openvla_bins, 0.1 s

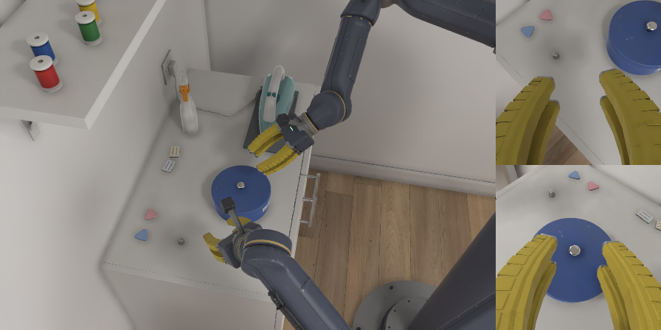R 27 -11 1214, -78 57 27, -35 -75 56, 46. L -59 162 1053, -40 -2 92, 80 -50 33, 46. Camera 1105, -1 -63 -78

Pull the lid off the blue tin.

122 135 134 126 133 131 104 115 126 141 125 124 120 103
